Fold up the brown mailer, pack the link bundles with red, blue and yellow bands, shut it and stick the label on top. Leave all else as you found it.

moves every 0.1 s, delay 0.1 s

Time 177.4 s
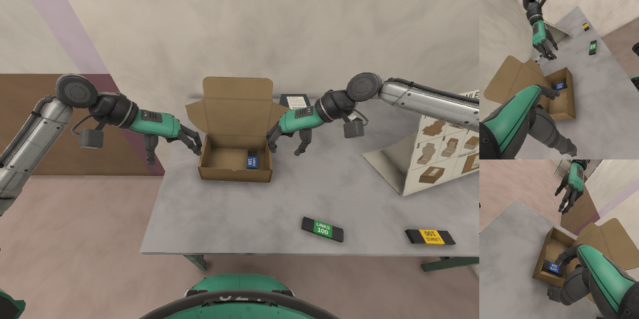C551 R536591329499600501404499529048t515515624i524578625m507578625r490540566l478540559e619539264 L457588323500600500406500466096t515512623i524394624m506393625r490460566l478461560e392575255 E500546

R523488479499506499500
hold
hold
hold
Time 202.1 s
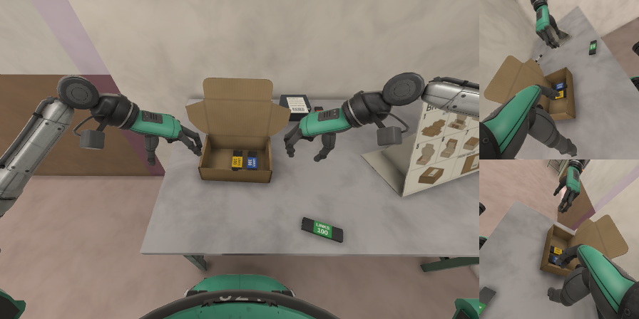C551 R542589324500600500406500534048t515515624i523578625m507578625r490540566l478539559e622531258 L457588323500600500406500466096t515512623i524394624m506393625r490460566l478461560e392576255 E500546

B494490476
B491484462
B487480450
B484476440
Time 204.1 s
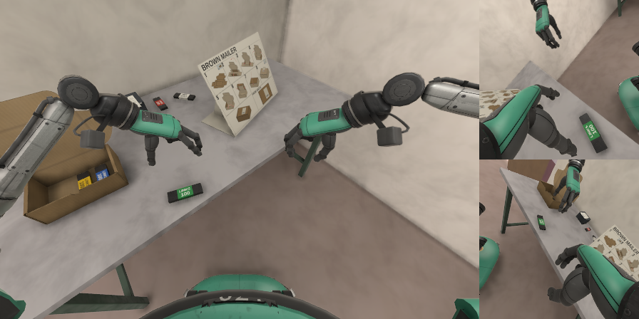C551 R542589324499600500406499534048t515515624i523578625m507578625r490540566l478539559e622531258 L457588323500600500406500466096t515512623i524394624m506393625r490460566l478461560e391576256 E500546

B522506454
B527507443
B532508434
B535509427
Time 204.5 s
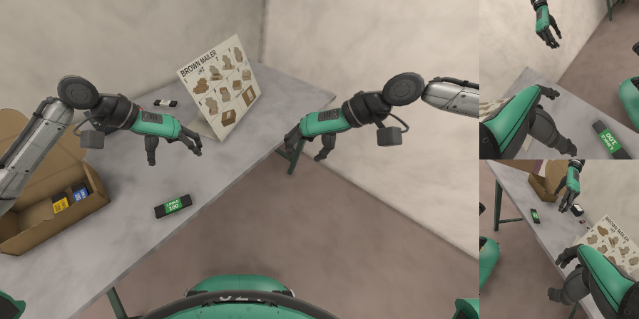C551 R542589324500600500406500534048t515515624i523578625m507578625r490540566l478539559e622531258 L457588323500600500406500466096t515512623i524394624m506393625r490460566l478461560e392576255 E500546

B537509422
B538509419
B539509419
B538509421
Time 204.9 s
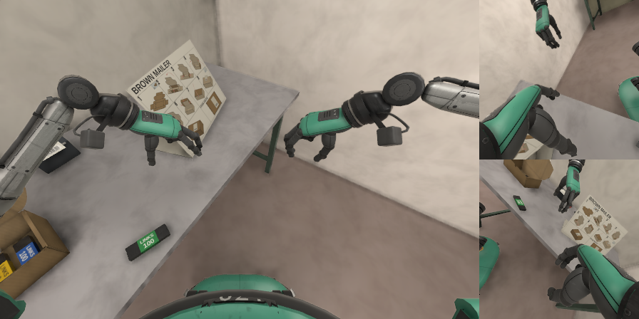C551 R542588324500600500406500534048t515515624i523578625m507578625r490540566l478539559e623531258 L458588323500600500406500466096t515512623i524394624m506393625r490460566l478461560e392576255 E500546

B536508425
B533508432
B528507441
B523506451
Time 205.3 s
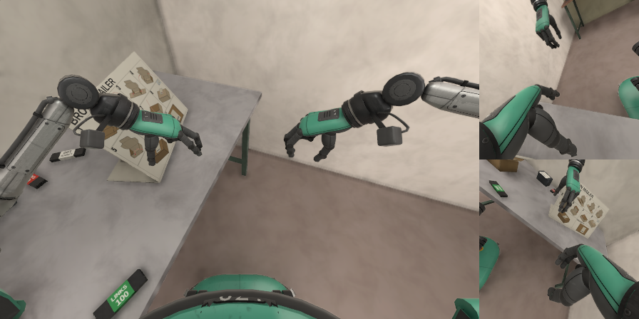C551 R542589324500600500406500534048t515515624i523578625m507578625r490540566l478539559e623531257 L458588323500600500406500466096t515512623i524394624m506393625r490460566l478461560e392575255 E500546

B517505463
B511504476
hold
hold
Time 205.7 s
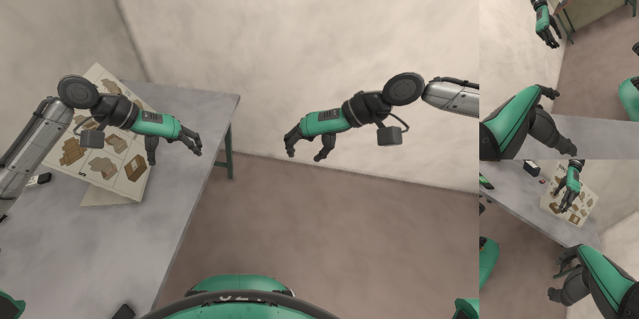C551 R542589324500600500406500534048t515515624i523578625m507578625r490540566l478539559e622531257 L457589323500600500406500466096t515512623i524394624m506393625r490460566l478461560e392575255 E500546

hold
hold
hold
hold
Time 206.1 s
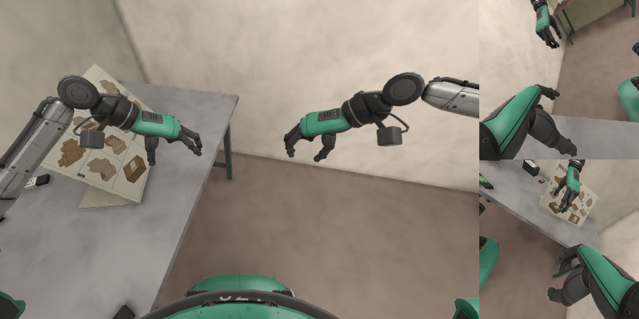C551 R542589324500600500406500534048t515515624i523578625m507578625r490540566l478539559e622531258 L457588323500600500406500466096t515512623i524394624m506393625r490460566l478461560e392576255 E500546

hold
hold
hold
hold
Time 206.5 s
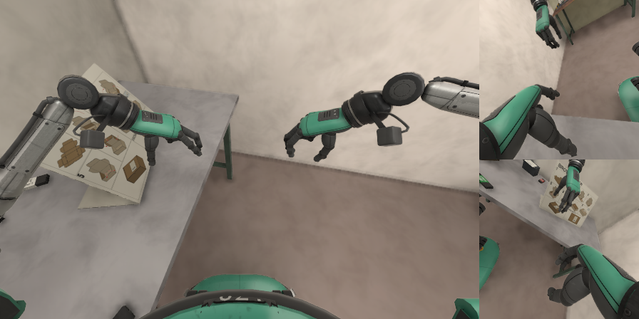C551 R542589324500600500406500534048t515515624i523578625m507578625r490540566l478539559e623531258 L457588323500600500406500466096t515512623i524394624m506393625r490460566l478461560e392576255 E500546

hold
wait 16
L496498500500499500500t500498501i500503501m500501500
L477489504502494501500t500488501i500508501m500507500
L455479507504489502500t500483501i500513501m500512500
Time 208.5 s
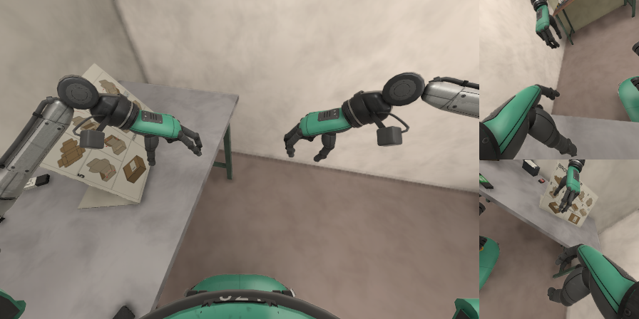C551 R542589324500600500406500534048t515515624i523578625m507578625r490540566l478539559e622531258 L457588323500600500406500466096t515512623i524395625m506393625r490460566l478461560e392575255 E500546

L441473508505486502500i500512500m500513500
L439473506504486502500t500489500i500511500m500512500
L439473504504486503500t500494500i500504500m500512500e484483478
L439474502504486503500t500495500i500504500m500505500e488488478
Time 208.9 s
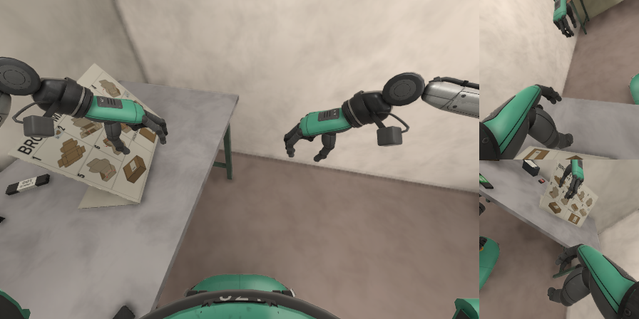C551 R542589324500600500406500534048t515515624i523578625m507578625r490540566l478539559e623531258 L433577327497600507415501448067t515493624i524412626m506411625r490460566l478461560e382566244 E500546

L439475498504486503500t500498500i500504500m500504500e491492479
L438477495503487504500i500499500m500501500e495496482
L438478492503487504500t500494500i500501500m500504500r500500499l501500499
L438480490503486504500t500499500i500502500m500501500r500500499
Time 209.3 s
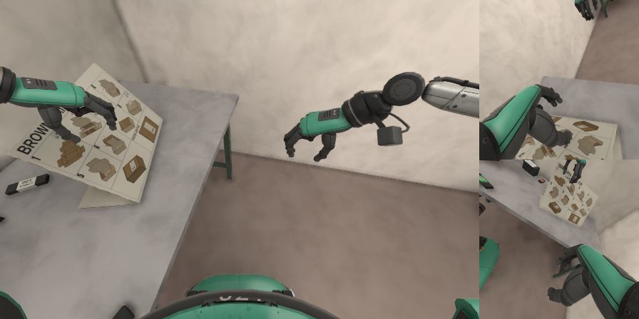C551 R542589324500600500406500534048t515515624i523578625m507578625r490540566l478539559e622530258 L408567326491599511426501433060t515490624i524414626m506416625r490460566l478461560e379565237 E500546

L438485487503486504500t500495500m500502500
L437488485502487505500t500503500m500499500r500500501
L437493482502487505500
L438498480502487505500
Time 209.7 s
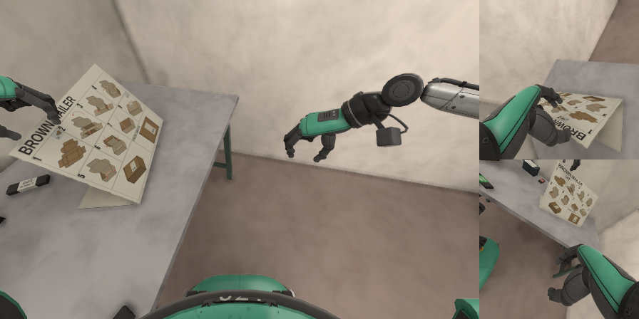C551 R542589324500600500406500534048t515515624i523578625m507578625r490540566l478539559e622531258 L386561321485598514438502422055t515486624i524417626m506418625r490460566l479461559e380566233 E500546

L439504478501488505500
L440510476501488505500
L441517476501489504500
L443524476501489504500
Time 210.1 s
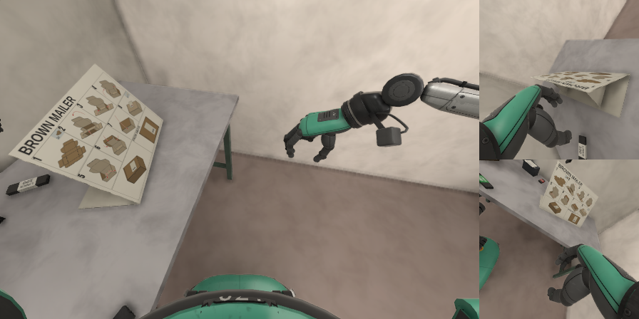C551 R542589324500600500406500534048t515515624i523578625m507578625r490540566l478539559e622531258 L358562311476596514454501411058t515490624i524417626m506417625r490460566l479461559e382571227 E500546

L446531477500490504500
L449537477500492504500
L452542479500493504500
L455546481499493503500
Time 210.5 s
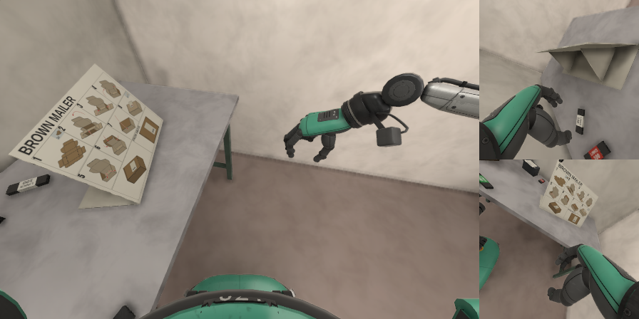C551 R542589324500600500406500534048t515515624i523578625m507578625r490540566l478539559e622531258 L339572304471595512464501407058t515490624i524417626m506417625r490460566l479461559e385574224 E500546

L458549484499494503500
L460553487500495502500
L462556489500496502500
L463557492500497502500
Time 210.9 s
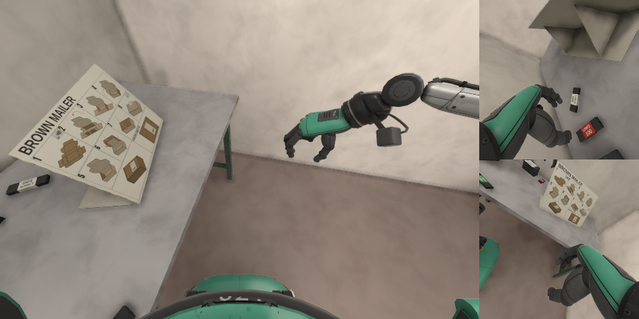C551 R542589324500600500406500534048t515515624i523578625m507578625r490540566l478539559e622531258 L319594296468594510473501404058t515490624i524417626m506417625r490460566l479461559e387577223 E500546

L465558495499498502500
L469555497
L481537499500499501500
L493516500
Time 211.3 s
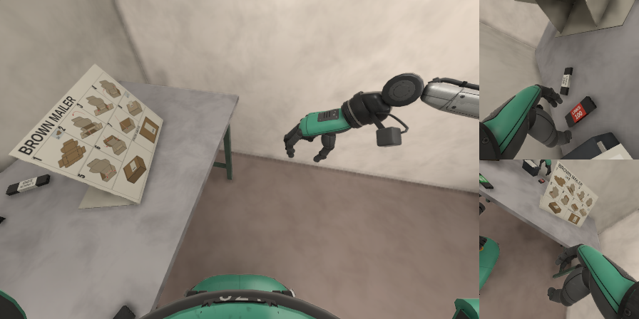C551 R542589324500600500406500534048t515515624i523578625m507578625r490540566l478539559e623531258 L305615294466594509476500403058t515490624i524417626m506417625r490460566l479461559e385575228 E500546

hold
hold
hold
hold
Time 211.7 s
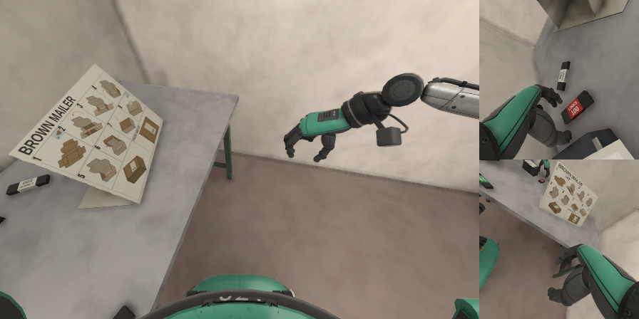C551 R542589324500600500406500534048t515515624i523578625m507578625r490540566l478539559e622531258 L304617295465593509476500403058t515490624i524417626m506417625r490460566l479461559e385575229 E500546

L500501501
hold
L500500501
hold
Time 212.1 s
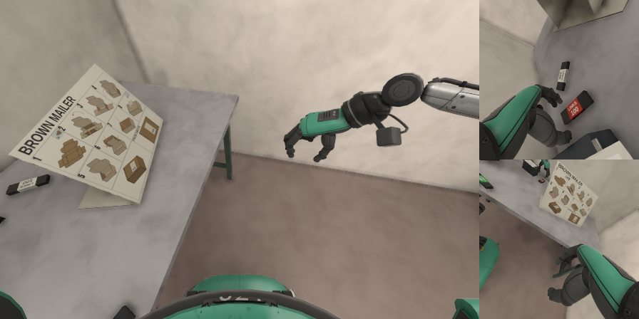C551 R542589324500600500406500534048t515515624i523578625m507578625r490540566l478539559e622531258 L304617295465593509476500403058t515490624i524417626m506417625r490460566l479461559e385575229 E500546

hold
hold
L503509508500501500500t500499500m500501500
L505518516500503500500t501490500i500504500m500504500r500500499
L505523515t500497500i500502500m500502500r500500499
